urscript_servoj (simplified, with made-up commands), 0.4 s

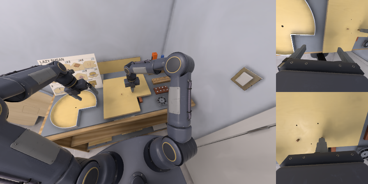R joints -8 46 12 83 -33 62 35, 530 -91 93, 0 0 -100, 1 -100 0, 0. L joints -19 21 -25 93 4 67 -6, 464 212 203, 0 -26 -97, 0 -97 26, 110. Torso joints 503. Base. Head -14 52. Camera 46 -18 690, 60 -15 -79, -24 -97 0
right: servoj([-0.1386, 0.8109, 0.2180, 1.4484, -0.5691, 1.0785, 0.6125])
right: rq_move(255)
left: servoj([-0.3365, 0.3709, -0.4427, 1.6236, 0.0753, 1.1721, -0.1053])
left: rq_move(0)
set_torso([0.503])
set_base([0.000, 0.000, 0.0000])
set_head([-0.2433, 0.9061])

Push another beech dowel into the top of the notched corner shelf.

right: servoj([-0.1312, 0.8419, 0.2051, 1.4557, -0.5798, 1.0383, 0.6168])
right: rq_move(254)
left: servoj([-0.3350, 0.3753, -0.4423, 1.6185, 0.0768, 1.1742, -0.1059])
set_base([0.000, 0.000, 0.0001])
